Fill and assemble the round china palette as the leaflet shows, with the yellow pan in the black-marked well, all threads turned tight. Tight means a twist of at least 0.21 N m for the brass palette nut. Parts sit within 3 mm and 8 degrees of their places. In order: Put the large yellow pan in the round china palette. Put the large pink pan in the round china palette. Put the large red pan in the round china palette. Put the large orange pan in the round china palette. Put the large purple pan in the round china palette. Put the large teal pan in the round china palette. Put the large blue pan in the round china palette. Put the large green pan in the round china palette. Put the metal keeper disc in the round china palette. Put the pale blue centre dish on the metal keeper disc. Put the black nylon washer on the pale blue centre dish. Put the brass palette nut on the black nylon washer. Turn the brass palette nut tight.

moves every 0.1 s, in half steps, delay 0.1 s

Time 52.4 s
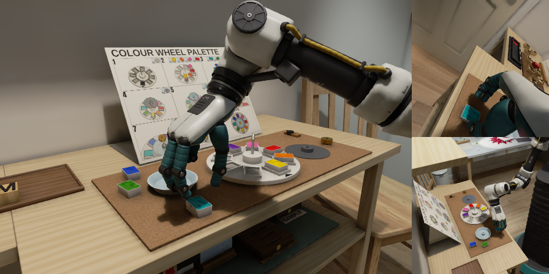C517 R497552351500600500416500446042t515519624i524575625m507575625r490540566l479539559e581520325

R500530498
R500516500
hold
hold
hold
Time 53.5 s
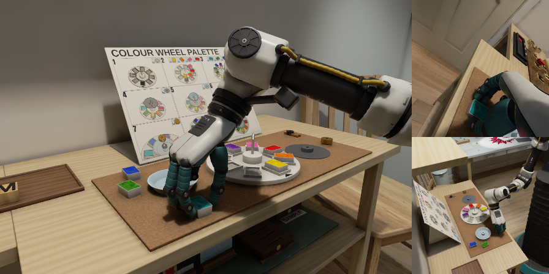C517 R498559351500600500416500446028t515524624i524568626m506568625r490540566l479539559e581521323

Rt500505499i500497499m500497499
Rt501517495i499491497m499492497r500500497l500500498
Rt503526491i498486496m499488495l501500497
Rt502522493i498488497m499489496r500500497
R500488498500502500500r500500497l501501497
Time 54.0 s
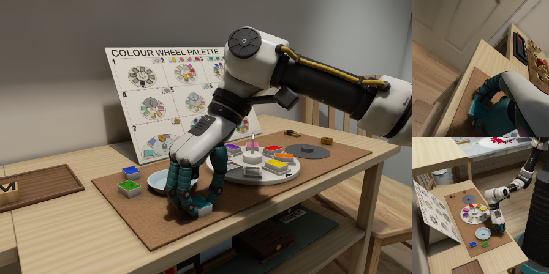C517 R498559351500600500416500446023t515528624i524565625m506566625r490540564l479539557e581521323

R500470500500504500500t502519495i499489497m500490497r500500497
R502460509500514498500t502516496i499491498m500492498r500500497l500500498
R506464522498530498500t501512497i499493498m500494498r500500497l500500498
R513472535499546496500t501509498i499495499m500496499l500500498
R516480548499556494500t501506499i500496499m500497499r500501497l500501498
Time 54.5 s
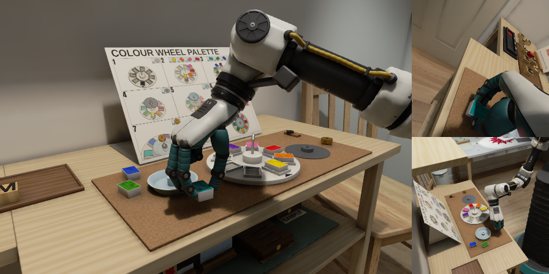C517 R499552355502600499407502464024t515527624i523565625m506565625r490540559l479540553e585520326

R519484555497562493500t500504499i500497499m500498499
R520488559497564493500t500503499i500498499m500499499r499502500l500501500
R520490559497564493500t500503499i500499499r499501502l500500502
R520490559495566493500t501505499
R520490559495566495500t501509498i499496499m500497499
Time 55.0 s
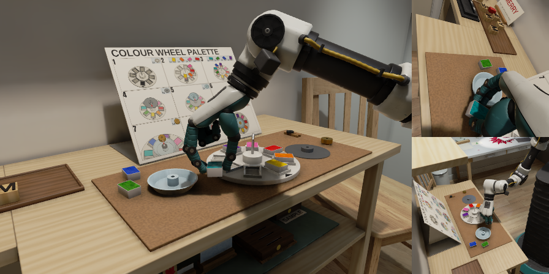C517 R504549369506600494401507514025t515525624i524565625m506566625r490542559l478541553e590519330

R522490562495566497500t501514497i499493499m500494498
R522492560495566497500t502518495i499491498m500491497r500501498l500500499
R522494560495564497500l500501498
R518500551495558497500t501515496m499492497r500501497
R513508535496548499500t501513497i499493498m499493498l500501498
